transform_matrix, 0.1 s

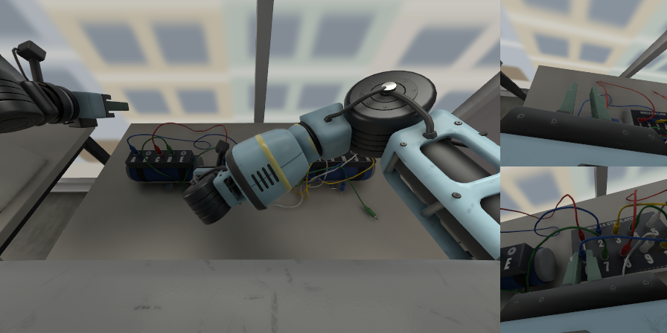R 486 77 894, 80 0 -60, 0 -100 1, 12. L 566 345 1046, 81 -8 -58, -9 -100 0, 25. Base. Head 0 54. Camera 186 0 1304, 59 0 -81, 0 -100 0
right matrix: 0.598 0.005 0.801 0.486 0.009 -1.000 0.000 0.077 0.801 0.007 -0.598 0.894; gripper: 0.012
left matrix: 0.581 -0.093 0.809 0.566 -0.053 -0.996 -0.077 0.345 0.812 0.002 -0.583 1.046; gripper: 0.025
base: 0.000 0.000 0.000
head: -0.001 0.944

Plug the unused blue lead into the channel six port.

right matrix: 0.596 0.005 0.803 0.488 0.009 -1.000 -0.001 0.076 0.803 0.008 -0.596 0.889; gripper: 0.000
